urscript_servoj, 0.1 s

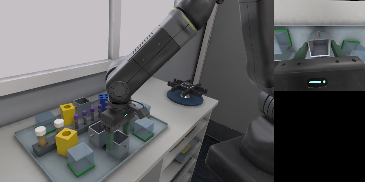R joints -68 44 96 0 40 37, 292 401 875, 0 0 -100, -52 86 0, 68. Torso joints 484. Base. Camera -130 561 1264, 81 -41 -42, -41 -91 8
servoj([-1.1860, 0.7725, 1.6699, -0.0008, 0.6991, 0.6452])
rq_move(98)
set_torso([0.484])
set_base([0.000, 0.000, 0.0000])

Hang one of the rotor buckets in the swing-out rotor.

servoj([-1.1862, 0.7740, 1.6695, -0.0011, 0.6996, 0.6455])
rq_move(112)
